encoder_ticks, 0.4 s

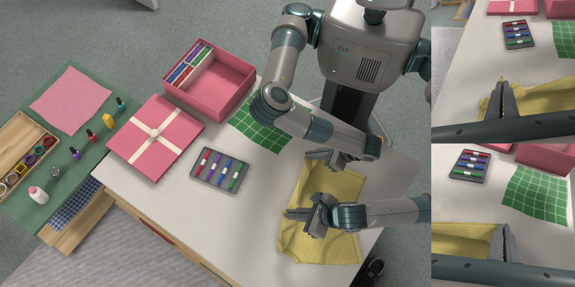R joints 107 -5 -112 108 -68 101 15, 423 -39 68, -2 -64 -77, -100 1 2, 3. L joints 82 25 -72 84 104 -71 -35, 674 -25 128, -2 -64 -77, -100 1 2, 3. Torso joints 591. Base. Camera 1136 56 1527, -38 -26 -89, -42 90 -8
3263,1995,771,3273,1275,3197,2219,3,2978,2338,1227,3009,3229,1243,1652,3,591,0,0,2048

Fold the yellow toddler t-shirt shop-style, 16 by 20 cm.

3270,1917,720,3201,1314,3217,2198,2,2918,2397,1266,3027,3265,1279,1577,2,592,0,0,2048
